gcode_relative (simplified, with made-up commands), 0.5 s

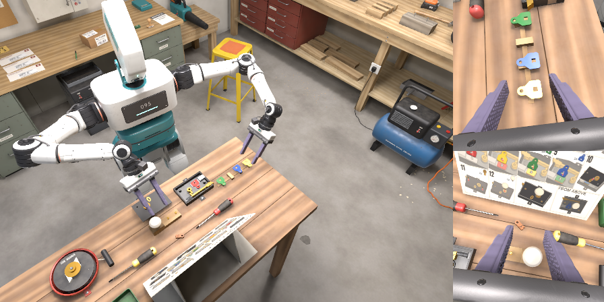R 533 -160 1063, 57 10 -82, 18 -98 0, 52. L 457 336 945, 6 -54 -84, -99 -11 0, 70. Base. Camera 1171 -279 2103, -53 36 -77, 56 83 0

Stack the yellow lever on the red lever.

T1 G91 G1 X0.2 Y-0.4 Z0.0 A0.0 B0.0 C-0.5 S51.9
T2 G91 G1 X1.5 Y-1.7 Z-31.7 A-0.4 B0.5 C-0.5 S69.6
